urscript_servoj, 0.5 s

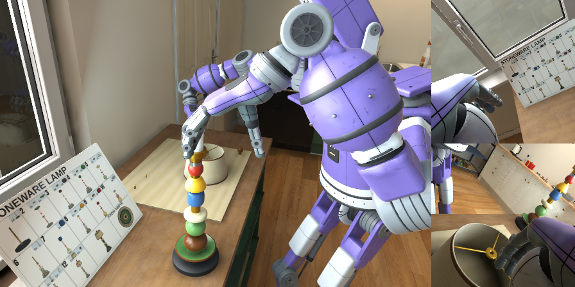R joints 98 80 -114 54 151 -89 -129, 315 -513 156, 1 18 -98, 5 98 18, 30, tips 15 24 124, 24 70 125, 6 70 126, -10 40 66. L joints 94 47 -31 102 75 -105 17, 493 230 482, 0 0 -100, -91 42 0, 96, tips 15 12 123, 21 -106 124, 4 -106 125, -13 -107 122. Torso joints 492. Base. Camera 675 669 722, -31 -84 -44, -94 34 3
servoj([1.7025, 1.4016, -1.9970, 0.9497, 2.6292, -1.5502, -2.2535]) # right
rq_move(175) # right
set_thumb([0.015, 0.024, 0.124]) # right
set_index([0.024, 0.070, 0.125]) # right
set_middle([0.006, 0.070, 0.126]) # right
set_ring([-0.010, 0.040, 0.066]) # right
servoj([1.6426, 0.8238, -0.5355, 1.7859, 1.3051, -1.8305, 0.2911]) # left
rq_move(0) # left
set_thumb([0.015, 0.012, 0.123]) # left
set_index([0.021, -0.106, 0.124]) # left
set_middle([0.004, -0.106, 0.125]) # left
set_ring([-0.013, -0.107, 0.122]) # left
set_torso([0.492])
set_base([0.000, 0.000, 0.0000])

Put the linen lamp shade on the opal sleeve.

servoj([1.6350, 1.3986, -2.0031, 0.9439, 2.6643, -1.5173, -2.3093]) # right
rq_move(176) # right
set_index([0.024, 0.069, 0.125]) # right
set_middle([0.006, 0.069, 0.125]) # right
